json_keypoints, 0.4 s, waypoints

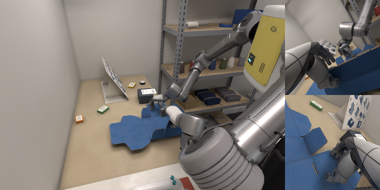R 539 -244 18, 1 1 -100, 88 -47 1, 55, tips 13 19 133, 25 90 135, 6 89 135, -12 92 131. L 438 17 162, 24 -41 -88, -53 71 -47, 49, tips 13 -18 134, 25 -83 136, 6 -83 135, -11 -83 132. Base. Camera 440 677 700, 18 -84 -51, -98 -21 0
{"right": {"points": [537.3, -245.0, 138.1, 505.9, -226.1, 17.9, 571.9, -261.4, 18.4], "thumb": [13.4, 18.8, 133.4], "index": [25.0, 90.3, 135.3], "middle": [5.8, 89.5, 134.8], "ring": [-11.8, 91.6, 130.8]}, "left": {"points": [409.3, 66.3, 267.6, 420.0, 41.6, 145.7, 456.4, -7.4, 178.5], "thumb": [13.2, -17.5, 133.8], "index": [24.8, -83.0, 135.6], "middle": [6.4, -83.1, 135.3], "ring": [-11.5, -83.2, 131.5]}, "base": [0.0, 0.0, 0.000]}

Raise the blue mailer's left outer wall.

{"right": {"points": [534.1, -244.9, 129.4, 499.3, -224.8, 9.1, 572.3, -263.5, 9.8], "thumb": [12.1, 11.9, 133.5], "index": [25.1, 90.4, 135.3], "middle": [6.3, 91.1, 135.5]}, "left": {"points": [439.4, 76.4, 270.1, 435.1, 77.1, 145.4, 474.2, 23.3, 162.7], "thumb": [13.1, -18.2, 134.8], "index": [24.8, -82.9, 135.6], "middle": [7.0, -83.2, 135.3], "ring": [-11.5, -83.9, 131.5]}}
